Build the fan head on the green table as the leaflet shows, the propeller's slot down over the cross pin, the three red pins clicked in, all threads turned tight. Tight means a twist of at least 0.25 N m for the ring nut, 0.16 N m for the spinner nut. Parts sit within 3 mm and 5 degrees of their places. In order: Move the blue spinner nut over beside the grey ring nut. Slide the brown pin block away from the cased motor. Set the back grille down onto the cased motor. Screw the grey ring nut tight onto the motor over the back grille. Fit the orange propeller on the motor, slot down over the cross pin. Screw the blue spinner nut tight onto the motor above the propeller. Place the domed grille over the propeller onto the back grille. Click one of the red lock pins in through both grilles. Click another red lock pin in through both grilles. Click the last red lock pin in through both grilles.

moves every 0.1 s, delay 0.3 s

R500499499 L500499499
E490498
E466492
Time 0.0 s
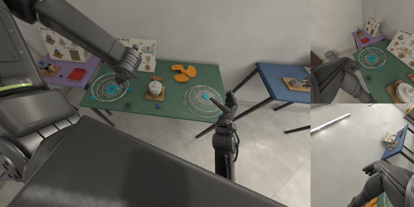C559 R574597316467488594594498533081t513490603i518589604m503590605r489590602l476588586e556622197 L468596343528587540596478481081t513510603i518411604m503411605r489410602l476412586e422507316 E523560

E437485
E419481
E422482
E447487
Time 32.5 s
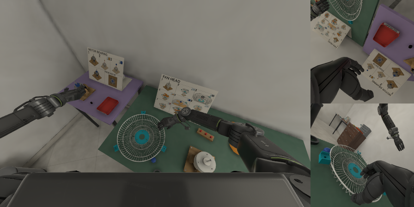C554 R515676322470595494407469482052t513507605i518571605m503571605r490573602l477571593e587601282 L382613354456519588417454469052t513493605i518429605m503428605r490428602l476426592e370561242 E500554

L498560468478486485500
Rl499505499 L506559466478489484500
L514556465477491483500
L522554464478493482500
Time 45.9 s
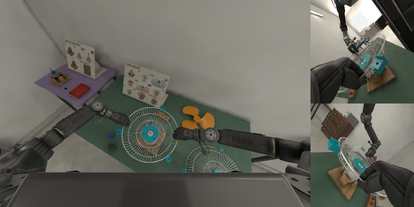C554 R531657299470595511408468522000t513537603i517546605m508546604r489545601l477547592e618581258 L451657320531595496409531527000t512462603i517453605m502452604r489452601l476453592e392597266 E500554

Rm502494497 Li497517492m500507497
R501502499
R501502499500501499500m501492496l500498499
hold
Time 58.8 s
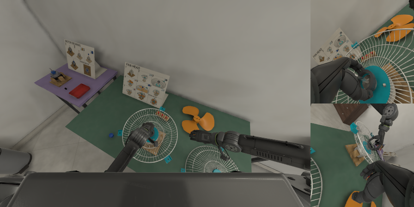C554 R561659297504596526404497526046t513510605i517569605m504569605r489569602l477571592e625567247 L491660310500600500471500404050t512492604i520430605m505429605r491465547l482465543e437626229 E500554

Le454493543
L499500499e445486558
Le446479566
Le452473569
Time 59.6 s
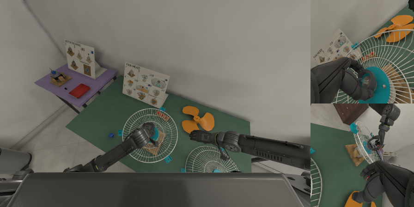C554 R562659297504597526404497526046t513510605i517569605m504569605r489569602l477571592e625567247 L492660310500600501470501405050t513492604i520430605m505429605r491464547l482465543e418621250 E500554

Le492453565
Le500451563
Le508448561
Le516446559
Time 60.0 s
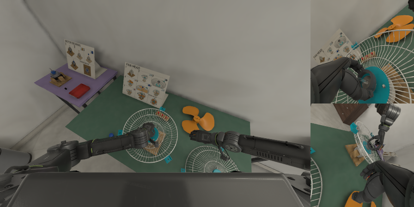C554 R562659297504596526404497526046t513510605i517569605m504569605r489569602l477571592e625567247 L492660309500600501470501405050t513492604i520430605m505429605r491464547l482465543e410610272 E500554

Le524443557
Le533441554
Le543439550
L496499501t500474495e543446539
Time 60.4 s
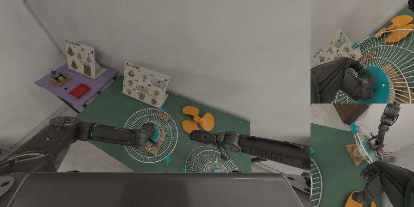C554 R562659297504596526404497526046t513510605i517569605m504569605r489569602l477571592e625567247 L492661309501600501470501405050t513492604i520430605m505429605r491464547l482465543e412595291 E500554

Le531462525
L496499501
hold
hold
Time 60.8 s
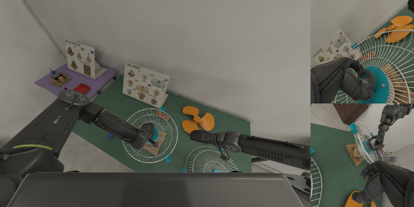C554 R562659297504597526404497526046t513510605i517569605m504569605r489569602l477571592e625567247 L492660309501600501470501405050t513492604i520430605m505429605r491464547l482465543e423577306 E500554

hold
hold
L500502499
L501504499e498508497
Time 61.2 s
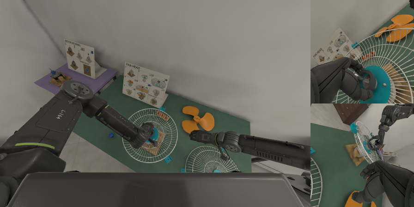C554 R562659297504596526404497526046t513510605i517569605m504569605r489569602l477571592e625567247 L491660309500600500470501404049t512492604i520430605m505429605r491464547l482465543e427572309 E500554

L500506498e496511495
L499506498500502500500e492511494
L499505498499511499500e483509491
L499503499500524498500e472506488
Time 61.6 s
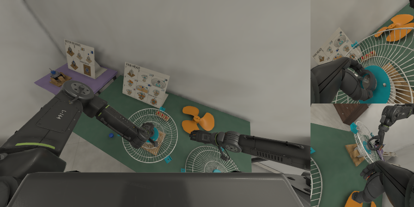C554 R562659297504597526404497526046t513510605i517569605m504569605r489569602l477571592e625567247 L491661309500600500470500404049t512492604i520430605m505429605r491464547l482465543e427572309 E500554

L498501499500540497500e464496488
L498501500501554496500t503474495
L498501500502563496500
L498501500502567496500
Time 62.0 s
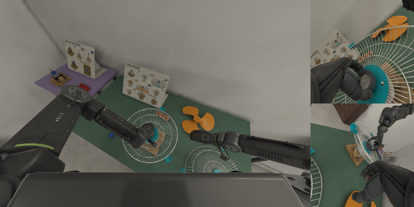C554 R562659297504596526404497526046t513510605i517569605m504569605r489569602l477571592e625567247 L491663309500600500461500408050t512492604i520430605m505429605r491464547l482465543e422576307 E500554

L499501499503568497500
L499501499503569497500
L499500499503569498500
L498501499503569499500e530492512
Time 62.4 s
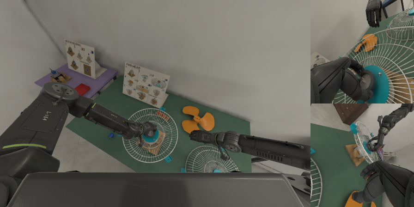C554 R562659297504596526404497526046t513510605i517569605m504569605r489569602l477571592e626567247 L492663310504600500415503448050t513493604i520431605m505430605r491464547l482465543e416569306 E500554

L499500499503569500500e532499510
L499500499503569501500e532512507
L500501499503569502500t499473496i499511499m501510498e530523503
L499501499502569503500e529531499
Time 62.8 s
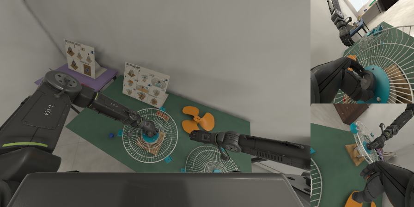C554 R562659297504596526404497526046t513510605i517569605m504569605r489569602l477571592e625567247 L492663309506600500402506520050t514493604i520431605m505431605r491464547l482465543e422562310 E500554

L499501499502569504500e532535497
L499501500502569504500
L499501500502568503500
L500501500501568502500
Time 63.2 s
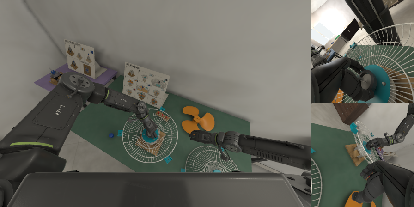C554 R562659297504596526404497526046t513510605i517569605m504569605r489569602l477571592e625567247 L492663309504600500443503582050t514494604i520432606m506431605r491464547l482465543e431566311 E500554

L500501500501569502500
L500501500500569501500
L500501499500569501500
L500501499500569501500
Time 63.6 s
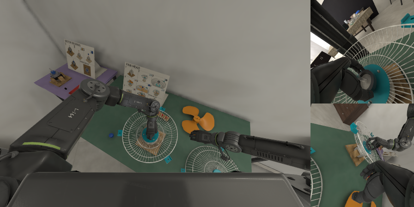C554 R562659297504596526404497526046t513510605i517569605m504569605r489569602l477571592e625567247 L491663309501600500515500599050t513493604i520431606m506430605r491464547l482465543e444572311 E500554

L500501499501569501500
L500501499501566501500
L500501499500548501500
L500500499500528501500
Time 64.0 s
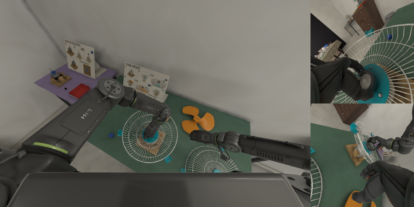C554 R562659297504597526404497526046t513510605i517569605m504569605r489569602l477571592e625567247 L491663309501600500578500562050t513492604i520431606m506430605r491464547l482465543e457570311 E500554

hold
hold
hold
hold
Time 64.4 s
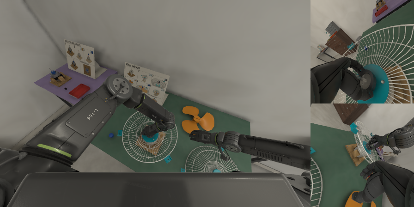C554 R561659297504596526404497526046t513510605i517569605m504569605r489569602l477571592e625567247 L491663310500600500600500509050t513492604i520430606m506429605r491464547l482465543e464566311 E500554

L499501498500498500500t500480497i499510499m500509498
L499501498500495499500t500493500i500503500m500503500
L498501498500485499500t500501500i500499500m500499500
L498501498500474500500t500501500m500499500
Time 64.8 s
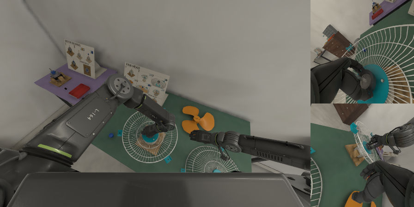C554 R561659297504596526404497526046t513510605i517569605m504569605r489569602l477571592e625567247 L491663309499600500600501506050t512492604i520430606m506429605r491464547l482465543e464566310 E500554

L498501499500458500500t500502500i499498500m500498500e488510500
L499500499500446500500t501502500i499498500m500498500
L499500500500437500500t501506500i500494500m500495500r500501501l500500501e470516500
L499500499500433500500i500496500m500497500l500500502
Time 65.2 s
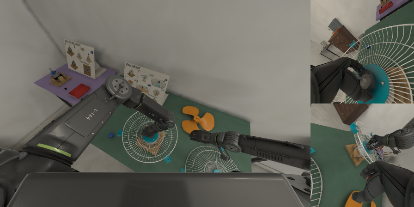C554 R561659297504596526404497526046t513510605i517569605m504569605r489569602l477571592e625567247 L491663309500600500597500524054t512494604i521428606m506428605r491464547l482465543e463567310 E500554

L498499499500432500500t500503500m499498500r500500504l500502504
L498499499500432499500t500499500r500501503l500501503
L498499499500431499500r500501506l501502504e446511496
L499499500499431498500l501501503
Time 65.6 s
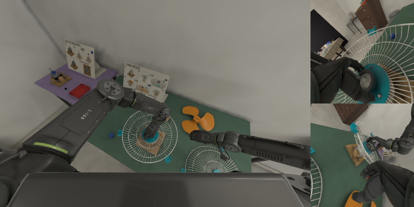C554 R561659297504597526404497526046t513510605i517569605m504569605r489569602l477571592e625567247 L491664309500600500561500579063t513500604i520424606m506424605r491465548l481465544e455572311 E500554

L499499500498431497500
L498499500498431496500r500500502
L498499500498431496500l500500501
L498499500497431496500
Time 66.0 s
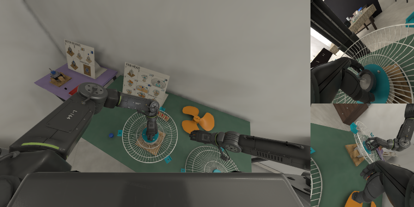C554 R561659297504597526404497526046t513510605i517569605m504569605r489569602l477571592e625567247 L491664309500600500490500600062t513498604i520424606m505424605r492466554l482467549e440575310 E500554

L498499499497431497500
L499499499497433497500
L501497498497440497500
L502496497497449496500e519456519
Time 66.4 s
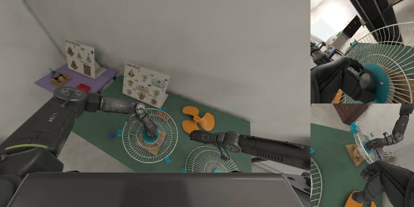C554 R562659297504597526404497526046t513510605i517569605m504569605r489569602l477571592e625567247 L491664309503600500425502566062t513498604i520424606m505424605r492466555l482467550e421576306 E500554

L501496498497456497500e526461519
L498498500498454500500e518479511
L496500502498447503500e505499502
L495501501499439506500e493519494
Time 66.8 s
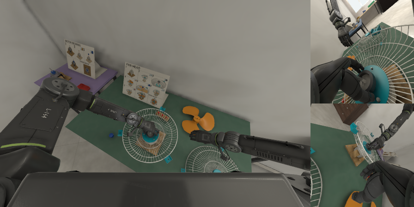C554 R562659297504596526404497526046t513510605i517569605m504569605r489569602l477571592e625567247 L492663309506600499400506507062t513499604i520424606m505424605r492466555l482467550e417567307 E500554

L495502498499435507500e484544483
L494502496498445507500t502496501e483549479
L494501496498464506500e487537483
Lt501498500e493520490
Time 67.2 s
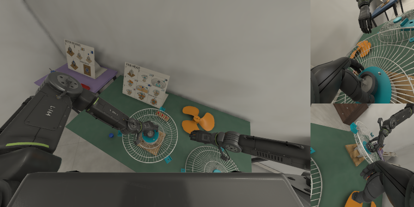C554 R562659297504596526404497526046t513510605i517569605m504569605r489569602l477571592e625567247 L493663310506600500414505450064t511500604i520424606m505424605r492466555l482467550e421563309 E500554

L498500499t500501500
hold
Lt500501500
hold
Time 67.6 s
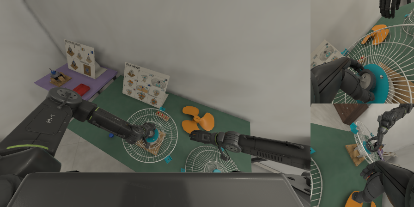C554 R562659297504596526404497526046t513510605i517569605m504569605r489569602l477571592e625567247 L491663309500600500440499420061t513497605i520424606m505424605r492466555l482467550e416575304 E500554

Lt500496500i500504500m500505500
hold
L499500499501501500500t500496500m500505500e496503497
L499500499500502500500t500496500i500504500m500505500
L499500499500502499500t500496500m500500499
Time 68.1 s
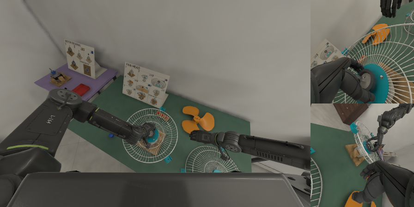C554 R562659297504596526404497526046t513510605i517569605m504569605r489569602l477571592e625567247 L491663309500600500440499420061t513497605i520424606m505424605r492466555l482467550e416576304 E500554

L499499499500503499500t500501500i500504500m500499500
L499499499500504499500t500493500i499503500m500504499
L499499499500506499500t501483499i499507500m500510499r500500498l501500498
L499500499500513499500t501475496i499511499m500513498
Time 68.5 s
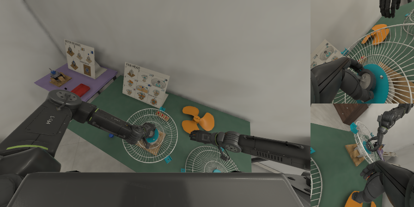C554 R562659297504597526404497526046t513510605i517569605m504569605r489569602l477571592e625567247 L491664309500600500439500421053t513494605i520428606m505428606r492466555l482467550e415577303 E500554

L499500499501524498500i499512499r500500497
L499500499501538497500t500475496i499513499m500513498l501500498e498477507
L499499499501553496500r500500498
L499499499502564496500r500500498l500500498
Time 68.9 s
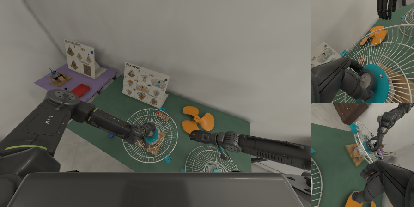C554 R562659297504597526404497526046t513510605i517569605m504569605r489569602l477571592e625567247 L491664309501600500434500425050t513492605i520429606m505429605r492466554l482467549e414576303 E500554

L498499499503571497500r500500498l500500498
L498500499503574498500
L498499499503575499500r500500498l500500498e540487516
L499499499503575500500e540499512
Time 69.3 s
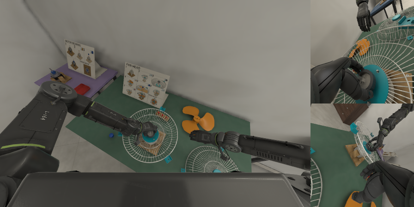C554 R562659297504596526404497526046t513510605i517569605m504569605r489569602l477571592e625567247 L492664309504600500406504466050t512492605i520430606m505430605r492466551l483467547e415568306 E500554

L499499499503575502500e537513507
L499500499502575503500e534524502
L499500499502574505500i499510499r500499499l500499499e536531499
L499500500502574505500e537534496
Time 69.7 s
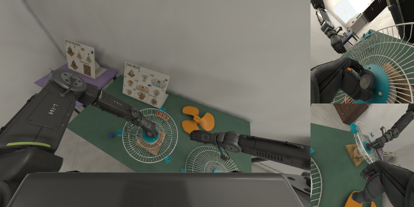C554 R562659297504596526404497526046t513510605i517569605m504569605r489569602l477571592e625567247 L491664309506600500411505545050t513493605i520431606m505430606r492466549l482467544e426562311 E500554

L499500500502574504500
L499500500501574502500
L499500500501574501500t501473495r500499499l500499499
L500500500500574501500
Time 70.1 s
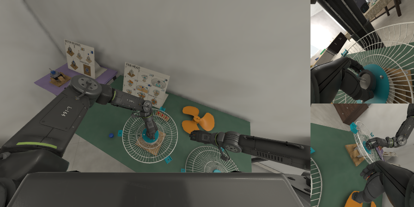C554 R562659297504597526404497526046t513510605i517569605m504569605r489569602l477571592e625567247 L491664309502600500473501596050t513493605i520431606m505431606r492466548l482466544e437570311 E500554

L500500499500575501500
L500499499501575501500t501474496r499499499l500499500
L499499499501575501500
L499499499500563501500
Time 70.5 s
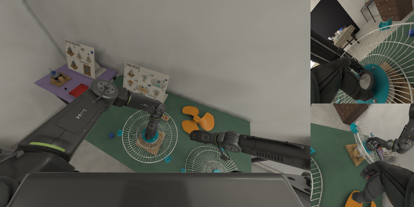C554 R561659297504597526404497526046t513510605i517569605m504569605r489569602l477571592e625567247 L490664309501600500551500586050t513493605i520431606m505430606r492465547l482466543e451572311 E500554

L499499499500541501500
hold
L499499499500508500500
hold
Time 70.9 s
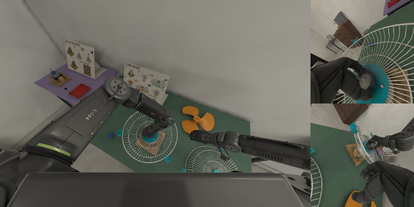C554 R561659297504597526404497526046t513510605i517569605m504569605r489569602l477571592e624567247 L490664309500600500597500523050t513493605i520431606m505430606r491464547l481465543e462568310 E500554

hold
hold
L499499498500498500500t500486499i500505500m500506499
L499500498500494499500t500501500i500501500m500501500
